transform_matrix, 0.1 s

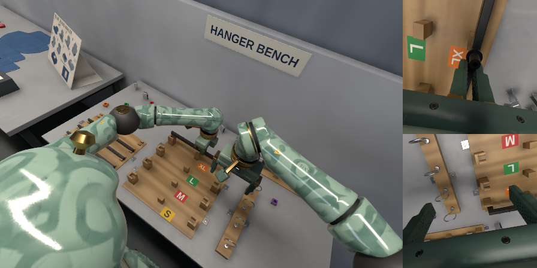R 460 -118 250, 0 0 -100, 0 100 0, 110. L 605 44 87, 0 0 -100, 100 0 0, 9. Base. Camera 164 -121 751, 59 26 -76, 54 -83 14
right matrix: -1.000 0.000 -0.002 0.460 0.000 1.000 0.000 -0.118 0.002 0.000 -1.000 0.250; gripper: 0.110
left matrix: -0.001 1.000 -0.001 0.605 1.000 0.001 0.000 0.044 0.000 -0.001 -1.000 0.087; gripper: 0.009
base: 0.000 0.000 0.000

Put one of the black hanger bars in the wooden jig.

right matrix: -1.000 0.000 -0.001 0.460 0.000 1.000 0.000 -0.118 0.001 0.000 -1.000 0.250
left matrix: 0.000 1.000 0.000 0.605 1.000 0.000 0.001 0.045 0.001 0.000 -1.000 0.087; gripper: 0.000
